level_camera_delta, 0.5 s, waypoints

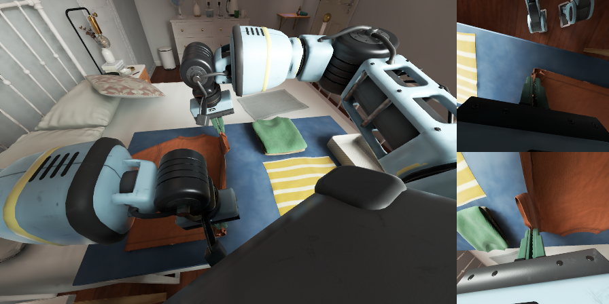R -27 325 388, 18 97 18, -97 20 -10, 3. L -17 390 114, 22 98 2, -97 22 -13, 4. Base. Head -31 49. Camera 1233, 0 75 66, 100 0 0

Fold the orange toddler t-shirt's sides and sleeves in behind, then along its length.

R420499489502499488499 L471497498501500486496 B500500500 E501500
